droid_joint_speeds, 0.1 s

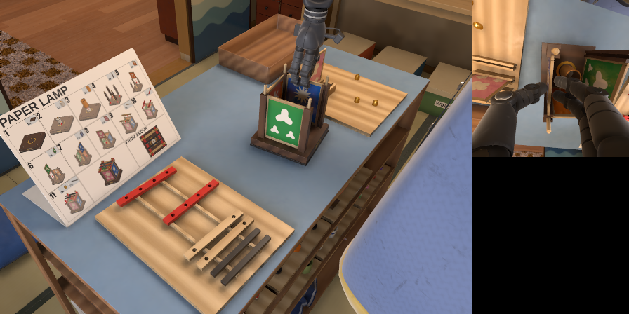R joints 98 49 -122 102 -61 2 27, 728 -349 181, -2 5 -100, -42 91 6, 10, tips 0 -17 176, 15 16 178, -15 16 178. Torso joints 915. Base. Camera 29 404 797, 60 -43 -68, -58 -81 0

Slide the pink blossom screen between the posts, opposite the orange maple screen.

[0.07, 0.03, 0.03, 0.04, -0.07, 0.04, 0.01, 0.91, 0.000, 0.000, 0.000, 0.000, 0.000, 0.000, 0.000, 0.000, 0.000, 0.001, 0.000, 0.000, 0.00]
